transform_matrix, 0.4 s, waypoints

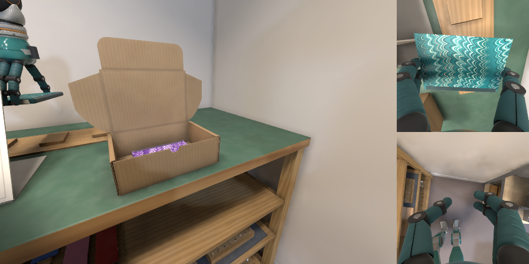R 489 -158 974, 39 -15 -91, -7 -99 13, 40, tips 0 -30 146, 12 28 146, -12 28 147. L 141 732 1009, -4 4 -100, 46 89 2, 126, tips 0 80 143, 12 -81 142, -12 -81 142. Base. Head 46 20. Camera 173 67 1068, 65 67 -35, 72 -70 0
right matrix: 0.917 -0.069 0.394 0.489 -0.012 -0.989 -0.145 -0.158 0.400 0.128 -0.908 0.974; gripper: 0.040; thumb: 0.000 -0.030 0.146; index: 0.012 0.028 0.146; middle: -0.012 0.028 0.147
left matrix: -0.889 0.456 -0.037 0.141 0.454 0.890 0.043 0.732 0.052 0.022 -0.998 1.009; gripper: 0.126; thumb: 0.000 0.080 0.143; index: 0.012 -0.081 0.142; middle: -0.012 -0.081 0.142
base: 0.000 0.000 0.000
head: 0.801 0.357

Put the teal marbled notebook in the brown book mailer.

right gripper: 0.041
left matrix: -0.786 0.614 0.075 0.214 0.617 0.786 0.038 0.686 -0.036 0.076 -0.996 1.065; thumb: 0.000 0.057 0.150; index: 0.012 -0.065 0.148; middle: -0.012 -0.060 0.150
